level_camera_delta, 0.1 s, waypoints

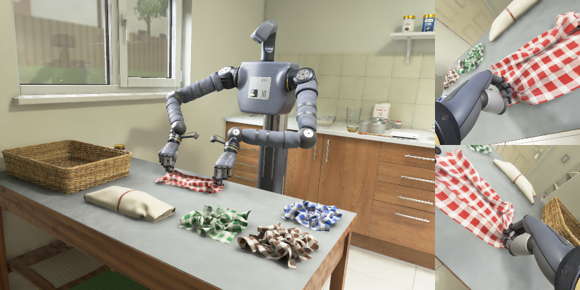R -204 448 1489, -2 100 -7, -33 -8 -94, 0, tips 20 51 120, 26 61 127, 5 39 118, -10 43 56, -22 42 51. L 31 449 1349, 0 100 0, 45 0 90, 0, tips 16 -48 118, 24 -61 124, 6 -60 122, -10 -40 61, -21 -40 55. Base. Camera 463, 1 21 98, 100 -4 0

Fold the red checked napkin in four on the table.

R499502500501498500500t499523487i493473488m500497498r500500500l501500501 L504503504500500499500t501495499i498510498m499505500r500499496l500500498 B500500500
